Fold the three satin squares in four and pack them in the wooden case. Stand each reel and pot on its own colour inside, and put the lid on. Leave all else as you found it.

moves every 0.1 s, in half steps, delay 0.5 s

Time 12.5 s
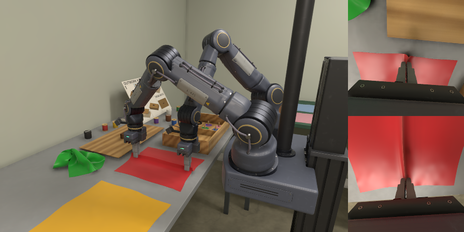C517 R514621465500600500544500590002e544498498 L458622493500600500544500590002e493513443

R492454483 L493452481
R490456478 L489454475
R490456474 L486456472
R486456467 L484456467
R483458464 L483458464
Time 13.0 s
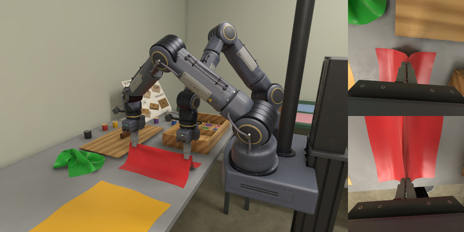C517 R513608463500600499544500590002e550492503 L457608491501600500544500590002e496506439

R482462461 L482460461
R483462459 L481462459
R485470465 L485470465
R490480474 L490478474
R495490487 L495488487
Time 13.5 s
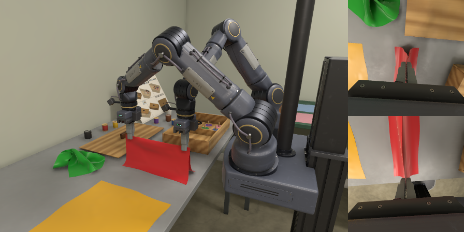C517 R510596457500600500544500590002e553489502 L454596485501600500544500590002e499500432

R500494496500500500500 L500494496
hold
hold
hold
hold
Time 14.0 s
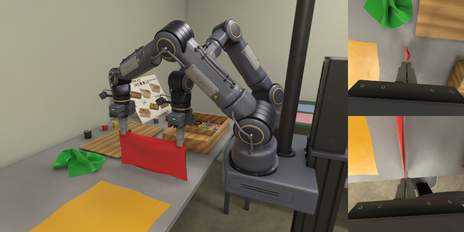C517 R506588448500600500544500590002e552490497 L449588475501600500544499590002e500497426

hold
hold
hold
hold
hold
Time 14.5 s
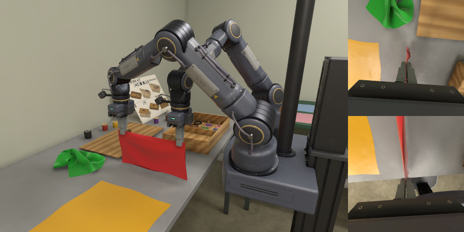C517 R505587447500600500544500590002e552491497 L449588475501600500544500590002e501497425

hold
hold
hold
hold
hold
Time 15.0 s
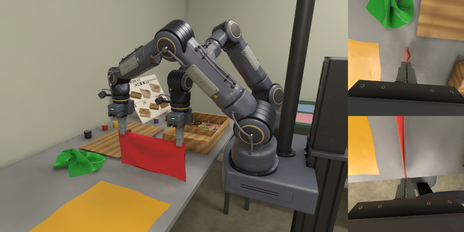C517 R505587447500600500544500590002e552491497 L449588475501600500544500590002e501497425

hold
hold
L502498501
hold
hold
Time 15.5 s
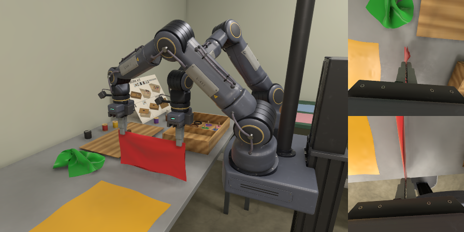C517 R505587447500600500544500590002e552491497 L449588475501600500544500590002e501497425

hold
hold
hold
R504508506 L505506504
R506518511 L507516510
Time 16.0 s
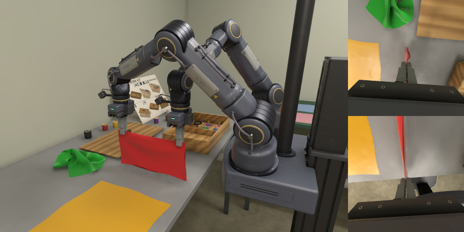C517 R505587447500600500544500590002e552491497 L449588475501600500544500590002e500497425

R511528520 L511526518499500502500
R513530524 L514530526
R519528531e497500521 L518528532
R521522536 L519522535
R523518541 L521518540
R522516543 L523516541
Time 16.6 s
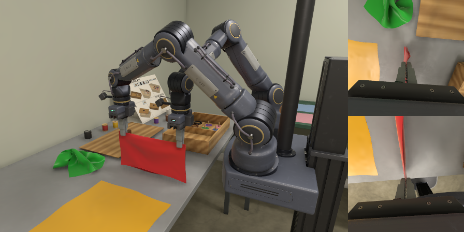C517 R506590448500600500544500590002e552491497 L449590476501600500544500590002e500498426

R523518541 L523518541
R521518540 L521518540
R520522538 L520522538
R519526535 L519526535502502501500
R520530533 L518528532e490520522
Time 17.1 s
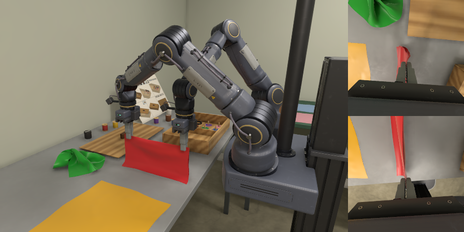C517 R510597457500600500544500590002e552490502 L453597485500600500544500590002e499500432

R518530532 L518530532
R518532532 L518532532
R518534532 L518532532
R516534532 L517534530
R515534529 L515534529
